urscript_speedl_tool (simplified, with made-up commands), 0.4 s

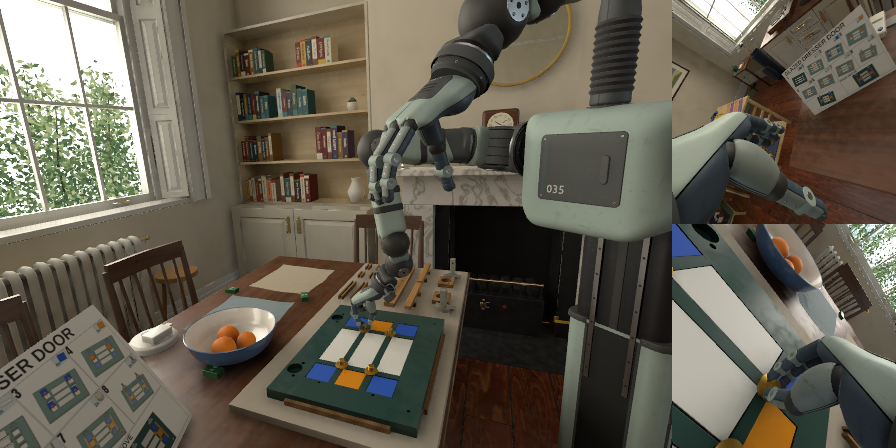R 49 481 865, 1 100 0, -92 1 40, 5, tips 12 28 104, 20 45 105, 4 47 105, -8 36 47. L 84 54 392, 0 100 0, 90 0 44, 81, tips 13 10 103, 18 -89 104, 3 -89 105, -11 -90 102. Base. Camera 539, -1 23 97, 100 6 0

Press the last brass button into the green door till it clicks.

right: speedl(in_tool([-0.007, 0.001, -0.022, 0.00, 0.00, 0.00]), a=5)
right: rq_move(233)
right: set_thumb([-0.005, -0.039, 0.012])
right: set_index([0.005, 0.016, 0.003])
right: set_middle([0.000, 0.017, 0.008])
right: set_ring([0.000, 0.000, 0.000])
left: speedl(in_tool([0.000, 0.000, 0.000, 0.00, 0.00, 0.00]), a=5)
left: rq_move(0)
left: set_thumb([0.000, 0.000, 0.000])
left: set_index([0.000, 0.000, 0.000])
left: set_middle([0.000, 0.000, 0.000])
left: set_ring([0.000, 0.000, 0.000])
set_base([0.000, 0.000, 0.000])
